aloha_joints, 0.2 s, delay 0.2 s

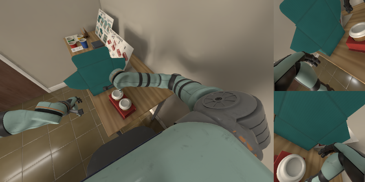R joints 45 35 -52 116 64 -128 126, 449 -113 972, 1 0 -100, 96 -27 1, 69, tips 12 -2 104, 18 80 105, 3 81 105. L joints 75 61 -92 131 55 -80 117, 403 142 978, 0 -1 -100, -99 16 0, 70, tips 12 2 105, 18 -80 105, 3 -80 105. Torso joints 338. Base. Head -28 54. Camera 78 -33 1457, 48 -28 -83, -47 -88 2
[1.314, 1.071, -1.606, 2.287, 0.965, -1.396, 2.036, 0.86, 0.012, 0.002, 0.105, 0.018, -0.080, 0.105, 0.003, -0.080, 0.105, 0.782, 0.604, -0.899, 2.024, 1.125, -2.234, 2.196, 0.86, 0.012, -0.002, 0.104, 0.018, 0.080, 0.105, 0.003, 0.081, 0.105, 0.338, 0.000, 0.000, 0.000, -0.488, 0.941]

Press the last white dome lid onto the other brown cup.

[1.313, 1.071, -1.607, 2.286, 0.964, -1.396, 2.036, 0.86, 0.012, 0.002, 0.105, 0.018, -0.081, 0.106, 0.003, -0.080, 0.105, 0.700, 0.869, -0.763, 2.138, 1.161, -2.038, 1.972, 0.86, 0.012, -0.002, 0.104, 0.018, 0.079, 0.105, 0.003, 0.080, 0.105, 0.338, 0.000, 0.000, 0.000, -0.486, 0.941]
